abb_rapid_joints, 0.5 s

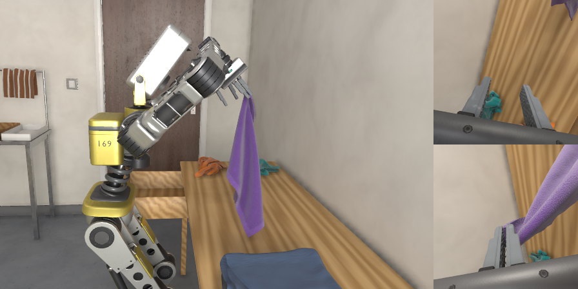R joints 136 28 -84 104 -87 96 -14, 425 -68 1263, 70 1 -71, -71 0 -70, 4. L joints 121 52 -72 113 98 -99 -23, 413 187 1211, 55 -11 -83, -84 -8 -54, 44. Torso joints 377. Base. Camera 141 -1213 1363, 15 96 -24, 99 -14 5
T_ROB_R: MoveAbsJ [135.6,27.6,-83.8,103.6,-87.5,95.8,-14.0], vmax, fine, tool0;
T_ROB_R: g_MoveTo 4.1;
T_ROB_L: MoveAbsJ [121.1,52.2,-72.3,113.3,98.2,-99.3,-23.4], vmax, fine, tool0;
T_ROB_L: g_MoveTo 44.2;
Set_torso [376.7];
Set_base [0.0,0.0,0.0];

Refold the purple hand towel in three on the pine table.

T_ROB_R: MoveAbsJ [136.5,27.3,-83.6,103.2,-88.7,95.8,-14.3], vmax, fine, tool0;
T_ROB_R: g_MoveTo 3.8;
T_ROB_L: MoveAbsJ [110.5,61.5,-68.6,116.2,104.7,-84.2,-19.8], vmax, fine, tool0;
